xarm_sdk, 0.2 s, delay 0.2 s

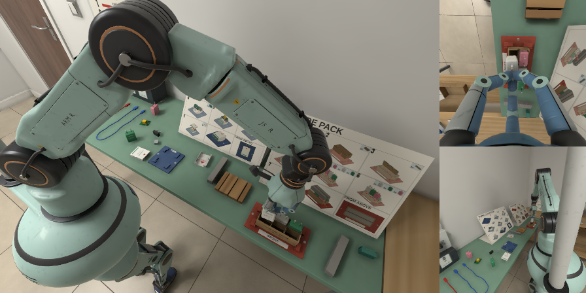R 257 -496 980, -1 6 -100, 88 -48 -4, 0, tips 0 -8 147, 7 4 147, -7 4 146. Base. Camera -69 -494 1537, 59 34 -73, 52 -86 2
arm.set_servo_cartesian([256.8, -496.3, 980.4, -177.9, -2.5, 61.2])
arm.set_gripper_position(0)
arm.move_thumb(0.0, -8.0, 146.6)
arm.move_index(7.0, 3.7, 147.3)
arm.move_middle(-7.2, 3.6, 146.3)
base.move(0.0, 0.0, 0.0)

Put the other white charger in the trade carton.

arm.set_servo_cartesian([257.0, -497.9, 968.3, -178.2, -2.5, 60.4])
arm.move_thumb(0.0, -4.4, 144.8)
arm.move_index(1.0, -0.8, 143.9)
arm.move_middle(-2.9, 1.6, 144.1)
base.move(-0.2, 0.2, 0.0)
